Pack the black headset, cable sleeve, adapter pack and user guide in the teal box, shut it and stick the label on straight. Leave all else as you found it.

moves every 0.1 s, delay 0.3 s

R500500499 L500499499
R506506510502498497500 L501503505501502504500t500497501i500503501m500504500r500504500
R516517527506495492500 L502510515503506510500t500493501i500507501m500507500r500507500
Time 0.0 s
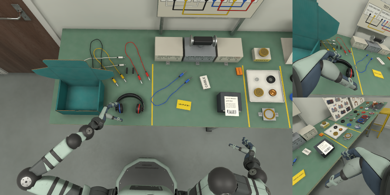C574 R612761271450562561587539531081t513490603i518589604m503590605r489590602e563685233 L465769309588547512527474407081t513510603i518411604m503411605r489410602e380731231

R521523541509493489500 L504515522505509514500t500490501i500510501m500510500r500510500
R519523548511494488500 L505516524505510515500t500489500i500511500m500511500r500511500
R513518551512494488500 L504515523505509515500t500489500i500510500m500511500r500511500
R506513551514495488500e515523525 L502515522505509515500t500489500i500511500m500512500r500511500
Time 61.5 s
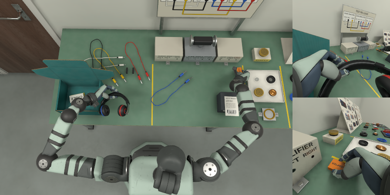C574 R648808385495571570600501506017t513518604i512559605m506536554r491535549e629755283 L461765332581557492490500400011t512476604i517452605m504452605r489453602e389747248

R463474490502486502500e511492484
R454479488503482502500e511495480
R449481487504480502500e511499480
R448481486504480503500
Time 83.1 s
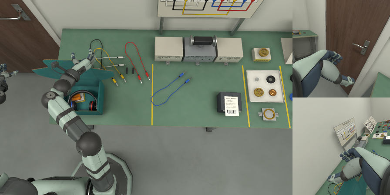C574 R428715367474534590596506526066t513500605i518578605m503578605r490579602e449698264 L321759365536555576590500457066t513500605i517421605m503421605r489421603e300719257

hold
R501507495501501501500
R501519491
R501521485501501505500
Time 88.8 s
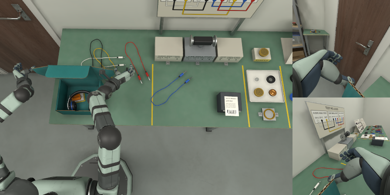C574 R470759368489555583599500514066t512500605i518578605m503578605r490579602e465704269 L340761370515555582598500482066t513500605i517421605m503421605r489421603e327715274

R493500494 L508499493
R487500487 L515499486501500499500e510494500
R487499479 L515499478e510488496
R488500473 L513499472t500505499e508484492
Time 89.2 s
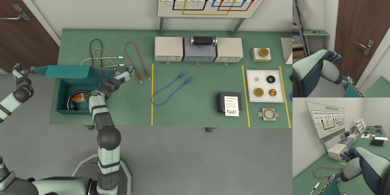C574 R470759368489555583599500513066t512500605i518578605m503578605r490579602e465703269 L340761370515555582598500482066t513500605i517421605m503421605r489421603e327715274

R486500471t501490499 L514500470t499511499e512481491
R486501471t501489498 L515501471t499513498e518480491
R485501474t501490498 L515501474t499512498e521481491
R483500476t500492498 L516500475t500509498e523483492
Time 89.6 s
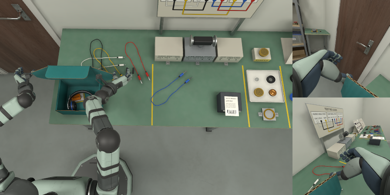C574 R465759359488554583599500514059t512507605i518578605m503578605r490579602e465699265 L344761360516554583598499482058t513492605i517421605m503421605r489421603e329708270

R481499477t500494499 L518500476e525485492
R480499480500499500500 L519499478500501501500e525486492
R484499487501493500500t500498500 L516499486501507500500t501501500e511488490
R489498495502486500500 L511498495502513500500t501500500
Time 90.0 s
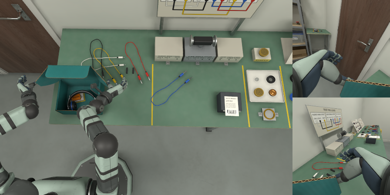C574 R459759349488554583599500514069t513498604i518578605m503578605r490579602e462695261 L350761350515554583598499482070t512504604i517421605m503421605r489421603e338700266

R491498500503482501500t500501500 L508498500503517499500t501499500
R491498501503481502500 L509497501503518499500
R490497501503482502500t501501500 L510497500503519499500t500499500
R489497501503482502500 L511497500503519499500
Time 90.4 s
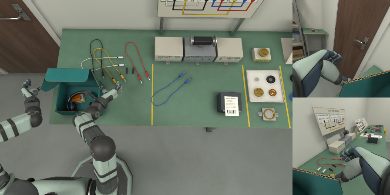C574 R452759345474552581595500530069t512497604i518578605m503578605r490579602e466693258 L357761346529552581594500467069t512503604i517421605m503421605r489421603e336697262

R489497502503482502500t501500500 L510497501503518498500
R489497503503482502500t501498500i500502500m500502500r500501500 L510497503502518498500t501503500i500498500m500499500r500499500
R490498505502481502500t501496500r500502500 L510497505502518498500t501504500m500498500r500498500
R492498507502481502500t501496500i500501500m500501500r500501500 L508497507503519498500i500499500m500499500r500499500
